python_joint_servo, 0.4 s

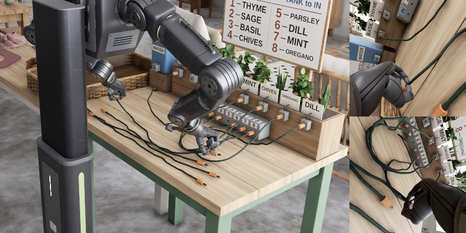R joints 18 68 -91 121 -26 -70 84, 274 -310 41, 6 -40 -91, 99 16 0, 0, tips 15 32 90, 15 47 92, 5 38 52, -8 35 47, -18 35 43. L joints -15 55 -47 120 -24 -69 63, 293 292 41, 2 41 -91, -100 5 0, 0, tips 14 -32 90, 17 -46 92, 5 -38 53, -8 -36 47, -18 -35 43. Torso joints 893. Base. Camera -812 -1364 826, 60 69 -39, 76 -64 4
right.servo_j([0.308, 1.180, -1.588, 2.116, -0.448, -1.222, 1.459])
right.gripper.move(0.000)
right.move_thumb(0.015, 0.032, 0.090)
right.move_index(0.015, 0.047, 0.092)
right.move_middle(0.005, 0.038, 0.052)
right.move_ring(-0.008, 0.035, 0.047)
right.move_little(-0.018, 0.035, 0.043)
left.servo_j([-0.259, 0.956, -0.820, 2.099, -0.421, -1.206, 1.103])
left.gripper.move(0.000)
left.move_thumb(0.014, -0.032, 0.090)
left.move_index(0.017, -0.046, 0.092)
left.move_middle(0.005, -0.038, 0.053)
left.move_ring(-0.008, -0.036, 0.047)
left.move_little(-0.018, -0.035, 0.043)
torso.move(0.893)
base.move(0.000, 0.000, 0.000)

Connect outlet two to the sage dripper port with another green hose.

right.servo_j([0.322, 1.178, -1.583, 2.119, -0.434, -1.218, 1.434])
right.move_thumb(0.016, 0.042, 0.085)
right.move_index(0.018, 0.036, 0.086)
right.move_middle(0.005, 0.037, 0.053)
right.move_little(-0.018, 0.034, 0.043)
left.servo_j([-0.242, 0.954, -0.824, 2.103, -0.411, -1.203, 1.075])
left.move_thumb(0.016, -0.043, 0.084)
left.move_index(0.017, -0.037, 0.086)
left.move_ring(-0.009, -0.035, 0.047)
left.move_little(-0.018, -0.034, 0.043)
